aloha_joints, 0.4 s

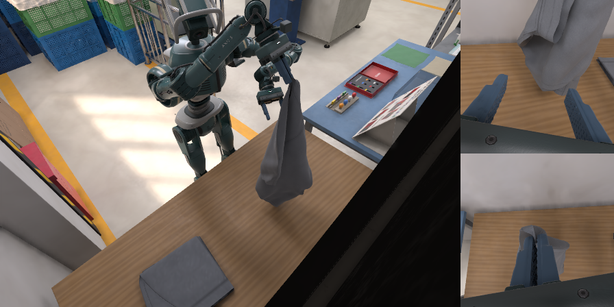R joints 121 13 -68 63 71 -103 40, 571 -81 1470, 66 -1 -75, 8 -99 8, 3. L joints 70 51 -77 141 24 -66 67, 444 72 1147, 78 -44 -46, -49 -87 1, 70. Torso joints 499. Base. Camera 937 -690 1945, -47 44 -76, 72 69 -5
[1.223, 0.897, -1.351, 2.453, 0.419, -1.146, 1.176, 0.64, 2.112, 0.220, -1.187, 1.095, 1.245, -1.795, 0.692, 0.03, 0.499, 0.000, 0.000, 0.000]

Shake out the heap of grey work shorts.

[1.223, 0.897, -1.351, 2.454, 0.420, -1.147, 1.176, 0.64, 2.113, 0.221, -1.187, 1.097, 1.244, -1.794, 0.693, 0.01, 0.499, 0.000, 0.000, 0.000]
